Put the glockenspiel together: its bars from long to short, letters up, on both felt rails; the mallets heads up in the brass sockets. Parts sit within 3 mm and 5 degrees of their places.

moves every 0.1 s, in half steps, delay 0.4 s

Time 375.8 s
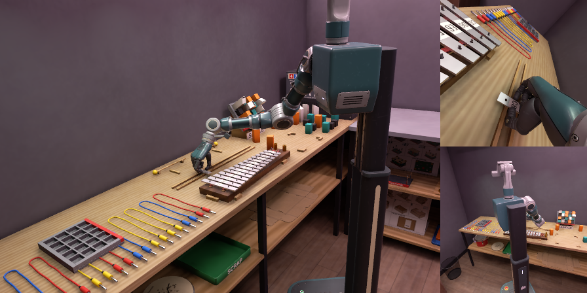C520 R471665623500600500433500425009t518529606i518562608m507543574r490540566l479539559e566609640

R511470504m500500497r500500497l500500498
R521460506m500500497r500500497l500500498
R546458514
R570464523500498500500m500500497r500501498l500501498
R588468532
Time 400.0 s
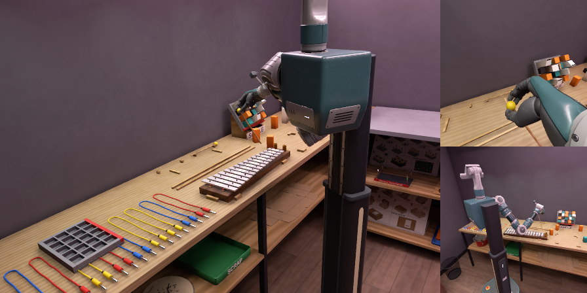C520 R524601666433574492481493598017t516529624i524561625m506560625r490543556l478541551e587607577

R567492520490512516500
R550504514493510512500
R530510506495506507500
R511512500
R501508498
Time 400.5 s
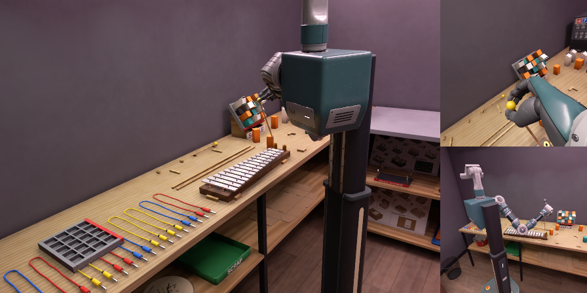C520 R548593675418557495497504600017t516529624i524561625m506560625r490543556l478541551e593603578

hold
R499502497
hold
hold
hold
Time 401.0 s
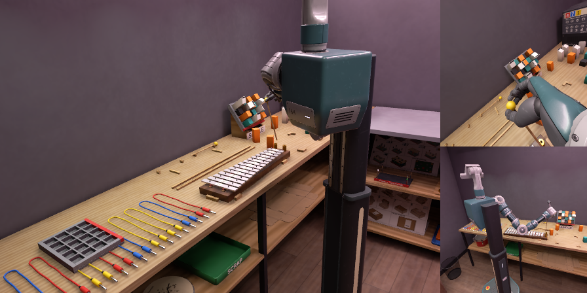C520 R553596677416554496500507600017t516529624i524561625m506560625r490543556l478541551e593603578

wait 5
R496498494
hold
hold
hold
R499498496501500503500
R502500494503500503500
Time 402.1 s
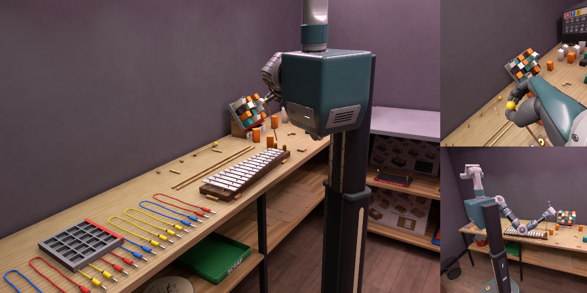C520 R553596676416554496500507600017t516529624i524561625m506560625r490543556l478541551e593603577

R505500493507500505500
R507500492509500505500
R508500490510500508500
R508502490508500507500
R505502491507500505500
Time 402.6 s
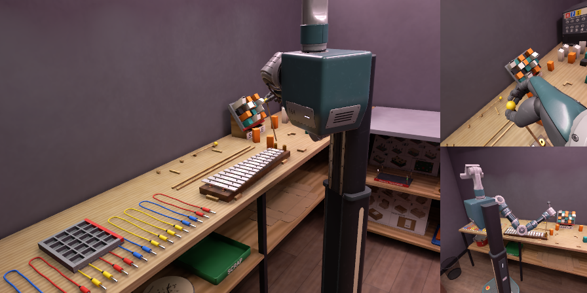C520 R553596676415552498500505600017t516529624i524561625m506560625r490543556l478541551e592604576

R505504493505500504500
R501504496t499509498
R499504497502500501500
hold
hold
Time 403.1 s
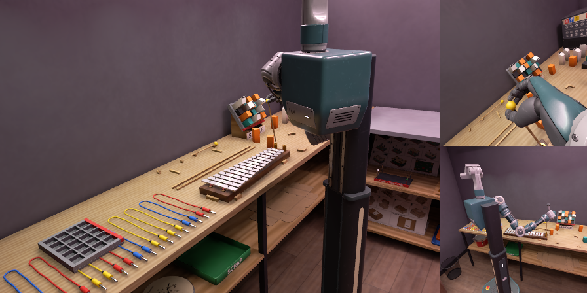C520 R555597675412548501500498600017t516529624i524561625m506560625r490543556l478541551e591607573

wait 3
R501502496
R501506498499500502500
R501510498
R496512499
R496510499
R496506499
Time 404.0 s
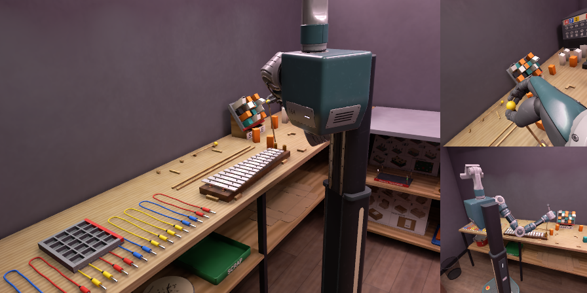C520 R555598675412547501500497600017t515529624i524560625m506560625r490543556l478541551e590608573

hold
Rt500508498i500499500
R499498497t499506498m500496498r500500501l501500501
hold
Ri499498499l501500501
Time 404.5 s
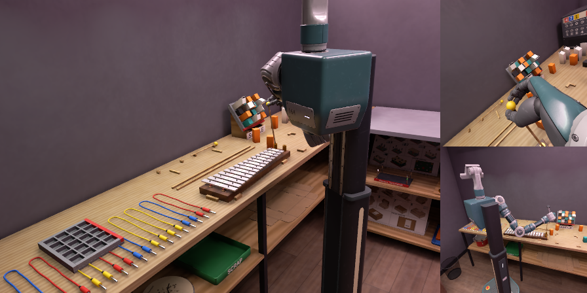C520 R555600675412547501500498600017t515529624i524560625m506560625r490543556l478541551e589608573

Rt500506499r500500501l500499501
hold
hold
hold
hold
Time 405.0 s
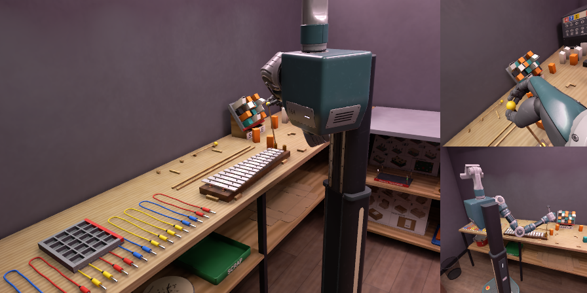C520 R555600675412547501500498600017t515528624i524561625m506560625r490543557l479541552e589608573

hold
R502498494502500501500
R508500490505500504500
R514500484507500509500
R520502480509500512500
R523504478510500512500
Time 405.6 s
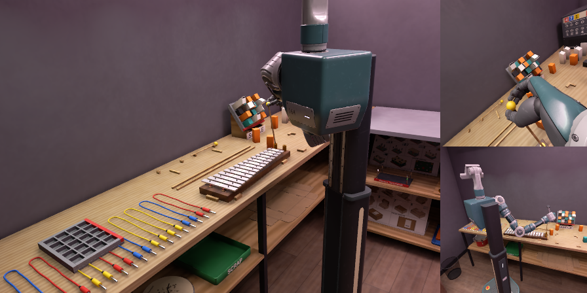C520 R555600675412547501500497600018t515528624i523561625m506560625r490542558l478541553e589608573

R523506476512500513500
R521510478513500511500
R519514481514500507500
R513512488513500500500
R506510494510500495500
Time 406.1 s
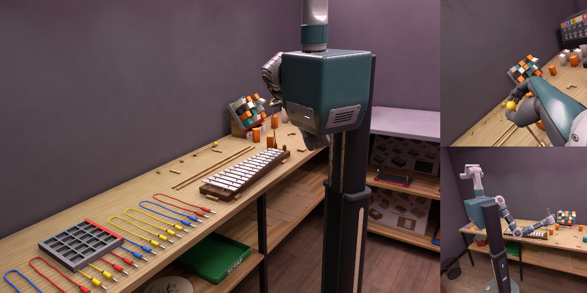C520 R560601671407538505501489599018t515528624i523561625m506560625r490543558l478541553e587612568

R501510496506498494500
R499510497505498493500
R499508497e492502506
R499506497
hold
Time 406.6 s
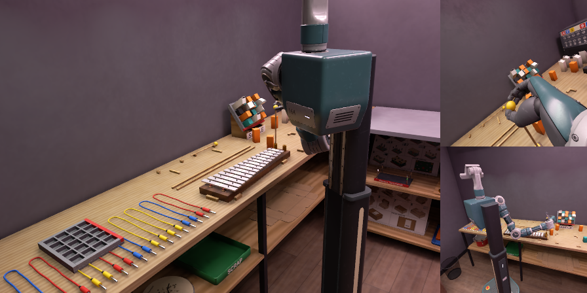C520 R564604669407536508500479598017t515529624i523561625m506560625r490543558l478541553e586614565

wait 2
Rt499503499i500499500m500498499
Rt501500500i500499500m500499500
Rt500499500i500501500m500501500
Rt500499500i500502500m500502500
Rt500498500i500503500m500503500
Rt500497500i500503500m500503500
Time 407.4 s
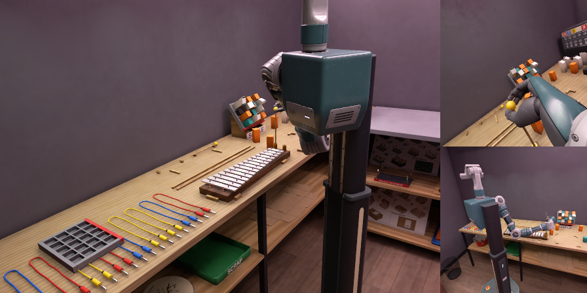C520 R564606669408538508500478598018t516528624i524561625m506560625r490543558l478541553e585614565

Rt500495500i500507500m500508500r500499502l500500502
Rt500497500r500498503
Ri500505500m500505500r500499503l501498503
Rl501498503
Rr500500502l501499503
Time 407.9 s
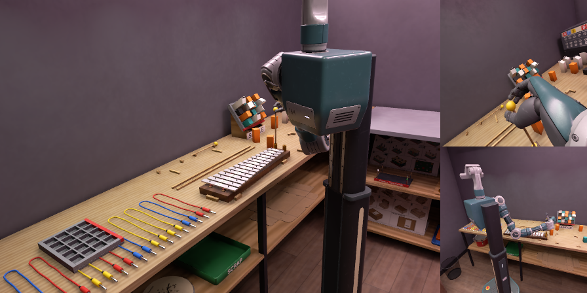C520 R564606669408538508500478598027t516524624i524566625m506565625r490542559l478540553e585614565

Rm500501500r500500502
Rr500500502l500500502
Rr500500502
Rr500500502
R503496497t499498500i500502500m500502500l500501501
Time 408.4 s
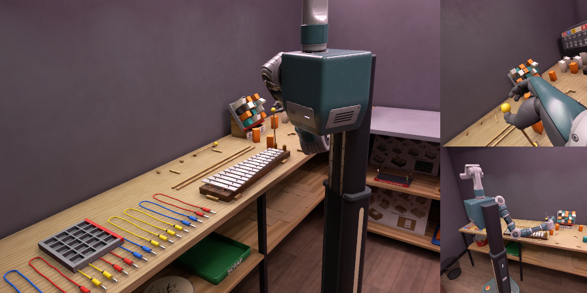C520 R564606669408538508500478598034t516522624i524571625m506571625r490541563l479539558e585614565

R510494497502500501500r500499501
R523486495
R536476494l501500500
R541466493
R534460493
R509458499501498496500
R473462505501496492500
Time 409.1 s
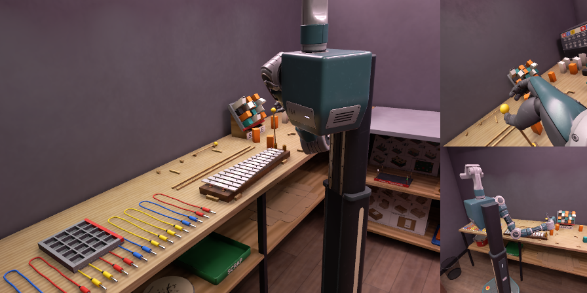C520 R567604669408538508500478597038t515521624i524573625m506573625r490540566l478539560e587613566

R436466513502492488500
R411468517503488486500
R397472520502486482500
R390476522503486480500
R387480523503486480500e474484554
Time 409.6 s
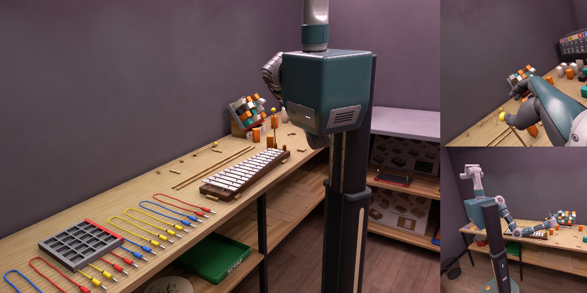C520 R569595669409541507497478597038t515520624i524573625m506573625r490540566l479539559e591609569

R386484523503484480500
R384486522503484480500
R386490523505486481500
R392492523504486482500
R400496519502488482500
